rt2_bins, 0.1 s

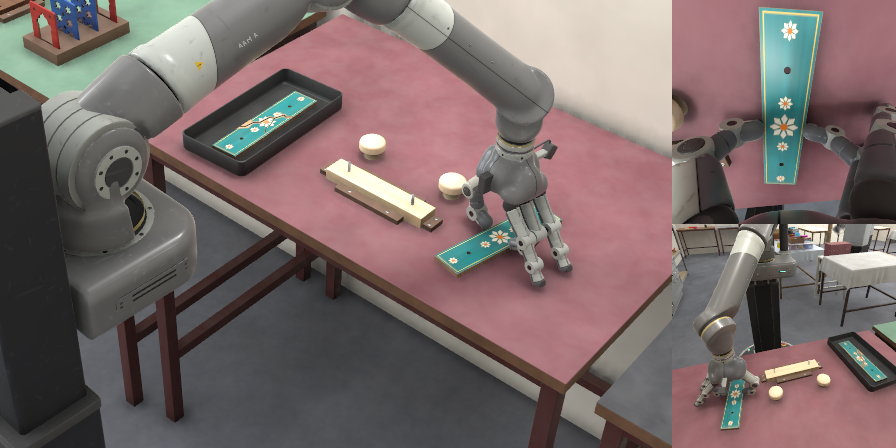R 698 -204 810, 0 0 -100, -16 -99 0, 47, tips 0 -36 158, 30 117 163, 0 34 160, -30 117 163. Base. Camera -556 -960 1988, 58 52 -63, 69 -73 3

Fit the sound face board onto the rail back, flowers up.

0 128 128 129 128 128 128 202 128 128 128 128 130 127 128 128 128 128 128 128 128 128 128
